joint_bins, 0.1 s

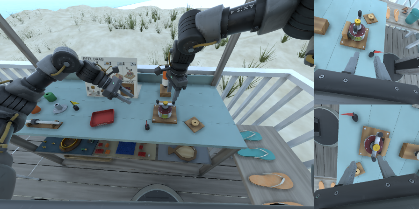R joints 127 8 -122 96 -55 31 68, 539 -67 231, 6 8 -99, 93 36 9, 54. L joints 80 43 -61 101 -75 22 -119, 529 149 207, -3 -71 -70, -100 4 0, 39. Torso joints 718. Base. Camera 131 2 575, 70 1 -72, 2 -100 0

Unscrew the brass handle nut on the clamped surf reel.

121 118 123 110 125 135 127 108 128 128 128 128 128 128 128 91 128 128 128 128
